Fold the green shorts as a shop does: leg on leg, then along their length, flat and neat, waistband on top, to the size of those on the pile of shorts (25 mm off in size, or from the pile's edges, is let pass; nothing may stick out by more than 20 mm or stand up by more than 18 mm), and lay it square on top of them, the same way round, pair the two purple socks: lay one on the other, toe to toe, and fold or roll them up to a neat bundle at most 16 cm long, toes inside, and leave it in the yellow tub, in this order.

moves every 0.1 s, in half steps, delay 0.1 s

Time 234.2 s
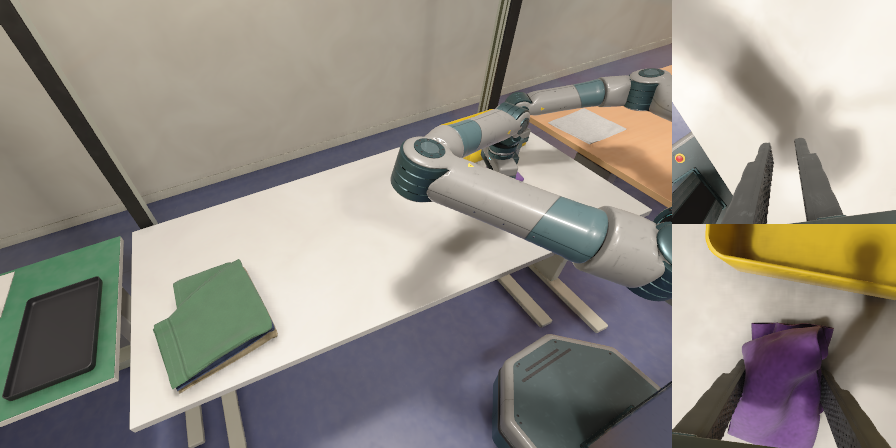C545 R628719516500600500592500540071e711639502 L590686443500600500497500600025e529606385

R500498497500500500497
R502498499500500500497
R502498499500500500497
R502498499500500500497
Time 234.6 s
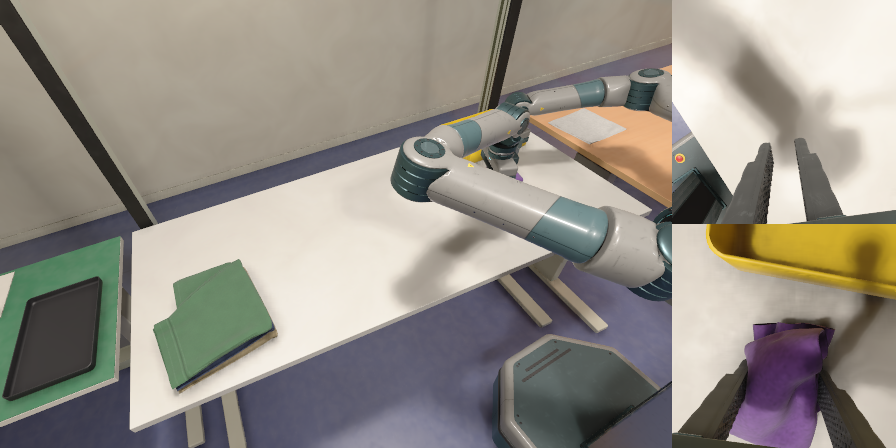C545 R628719516500600500592500540065e711639502 L590686443500600500497500600025e529606385

R502498499500500500497
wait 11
R502498499500500500497
hold
hold
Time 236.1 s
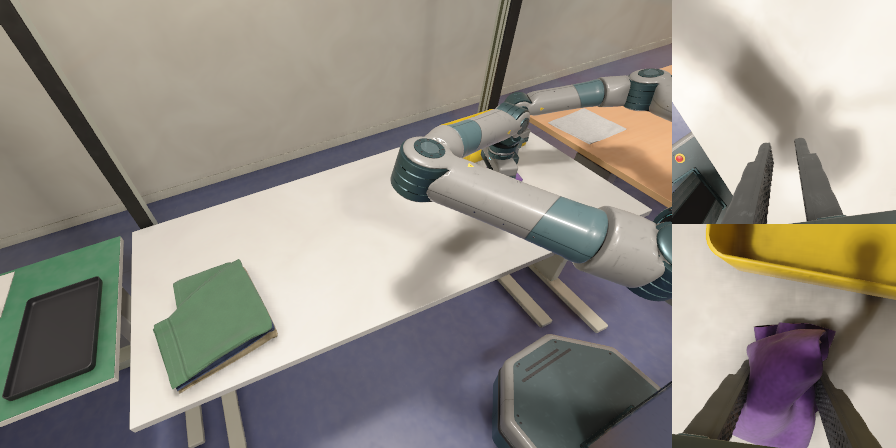C545 R628719516500600500592500540062e711639502 L590686443500600500497500600025e529606385

R502498499500500500497
hold
R502498499501500502497
hold
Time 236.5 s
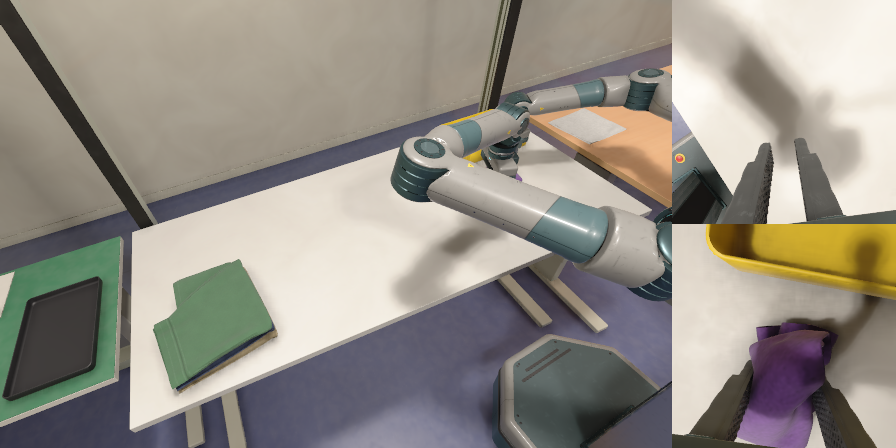C545 R628719516501600500592500540053e711639502 L590686443500600500497500600025e529606385

R502498499500500500497
hold
R502498499500500500497
hold
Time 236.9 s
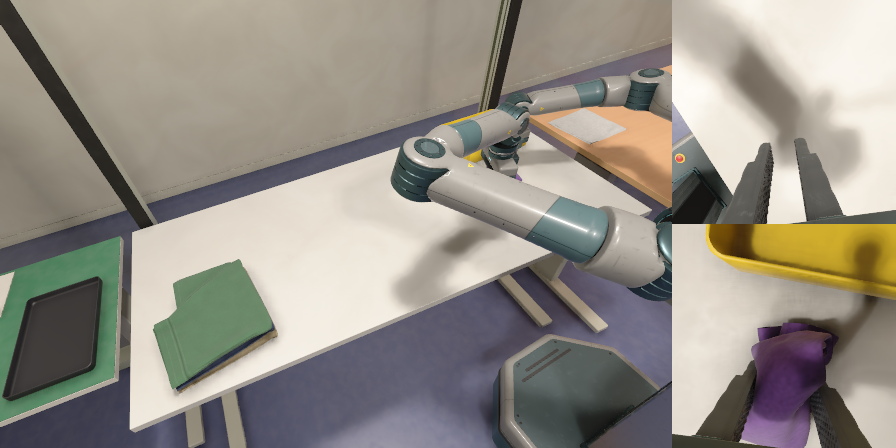C545 R628719516500600500592500540050e711639502 L590686443500600500497500600025e529606385

R502498499500500500497
hold
R502498499500500500497
hold
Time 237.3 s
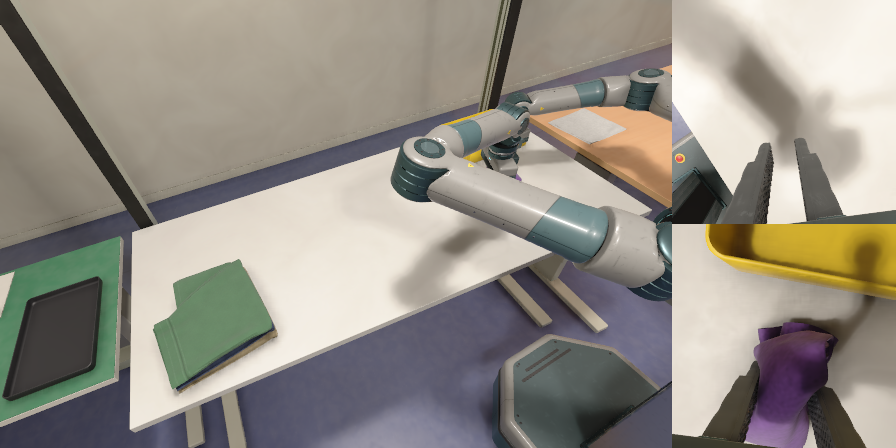C545 R628719516500600500592500540042e711639502 L590686443500600500497500600025e529606385

hold
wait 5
R503492498
R503486498
R502472499
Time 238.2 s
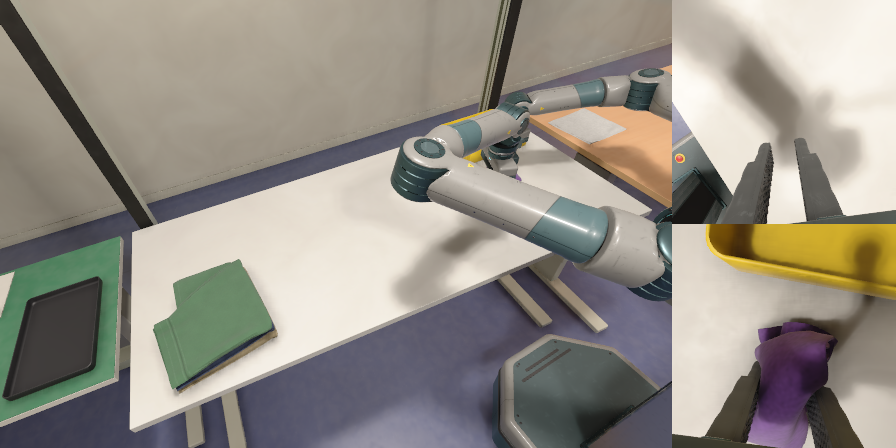C545 R628719516500600500592500540042e711639502 L590686443500600500497500600025e529606385

R500462497
R500454497
R500452497
R502450499
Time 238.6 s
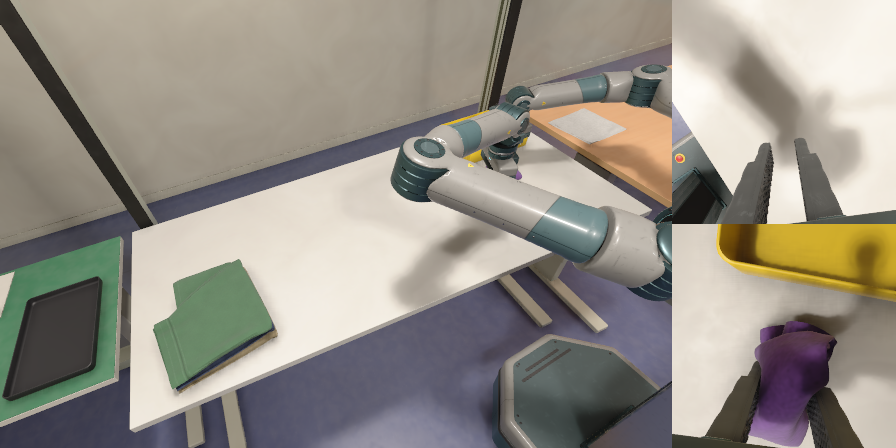C545 R628713516500600500592500540042e711636502 L590686443500600500497500600025e529606385

R503450500
R502450503
R502452506
R500452507
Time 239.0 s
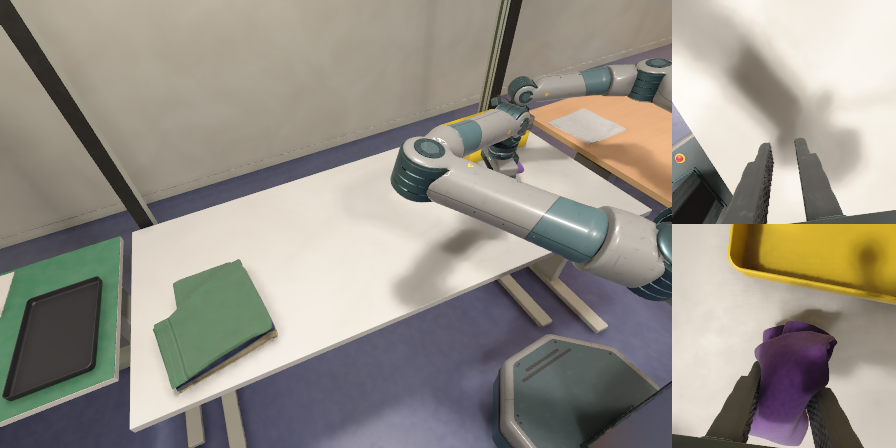C545 R628706516500600500592500540042e712632503 L590686443500600500497500600025e529606385

R502452509
R502460506
R502468506
hold
